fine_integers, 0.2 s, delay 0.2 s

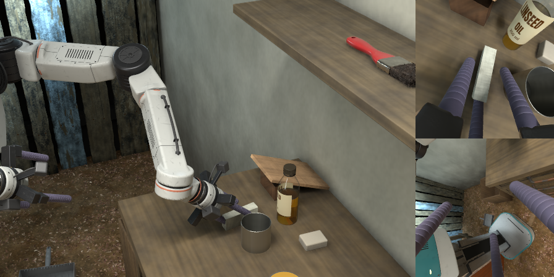R 421 -105 235, 9 80 -60, 97 -20 -11, 116. L 778 186 37, 45 56 -69, 89 -27 36, 54. Camera 1154 -917 964, -33 79 -51, 93 36 -3
42146,-10458,23473,-18596,-14354,-8186,11600,77803,18586,3650,-20989,-18024,-11549,5377

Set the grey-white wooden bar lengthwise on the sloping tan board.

42150,-10436,23473,-18589,-14343,-8181,11600,77782,18674,3605,-21007,-18018,-11557,1377
